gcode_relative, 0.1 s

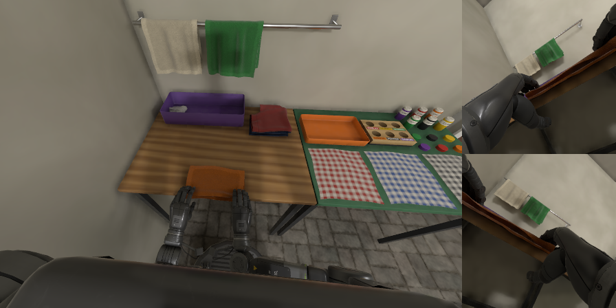R 328 10 763, 89 11 -45, 45 1 89, 69, tips 15 5 124, 21 89 126, 4 89 125, -13 89 121, -27 87 110. L 323 193 765, 89 -10 -44, -45 0 -89, 68, tips 15 -5 125, 21 -88 125, 3 -88 125, -12 -89 121, -27 -88 109. Base. Head 5 52. Camera 70 7 1419, 60 5 -79, 9 -100 0

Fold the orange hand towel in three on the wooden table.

T1 G91 G1 X-1.4 Y-0.5 Z-0.7 A0.0 B-1.7 C0.0 S66.2
T1 M100 (index) 0.0 -1.1 0.0
T2 G91 G1 X-1.3 Y-0.3 Z-0.6 A-0.2 B-2.2 C0.0 S67.1
